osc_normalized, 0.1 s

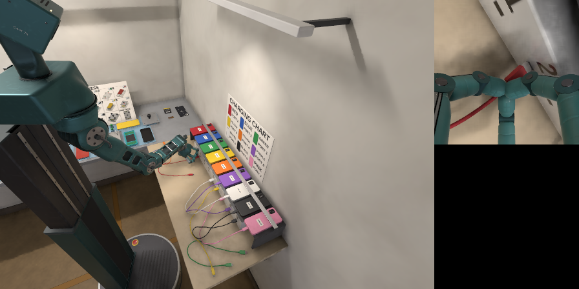R 375 450 31, 52 19 -83, 70 -65 30, 0, tips 0 -9 137, 5 3 135, -8 5 137. Base. Camera 445 -524 1016, 5 74 -67, 100 -4 3

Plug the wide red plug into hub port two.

[0.019, 0.006, -0.003, 0.000, 0.000, 0.000, 1.00, 0.000, 0.000, 0.000, 0.000, 0.000, 0.000, 0.000, 0.000, 0.000, 0.000, 0.000, 0.000]
